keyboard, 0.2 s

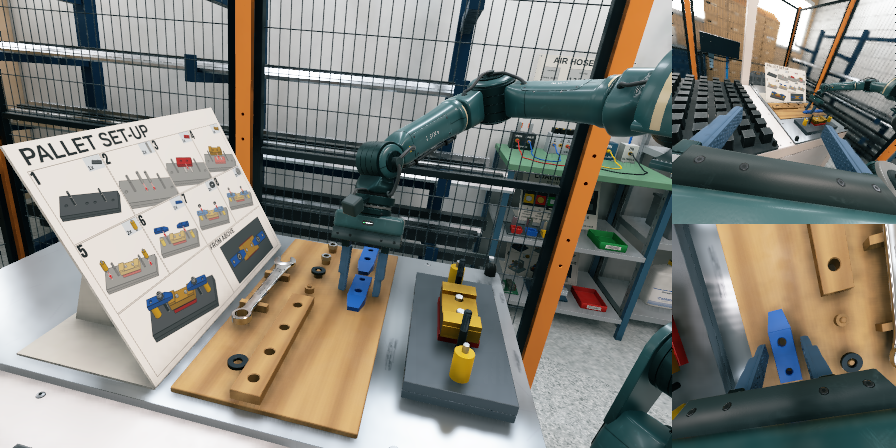R 68 350 621, -7 95 -29, -97 0 24, 46. L 370 89 -32, -72 7 70, 70 -3 72, 110. Base. Camera 376, 3 37 93, 100 -8 0

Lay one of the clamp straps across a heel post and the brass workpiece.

R> f1
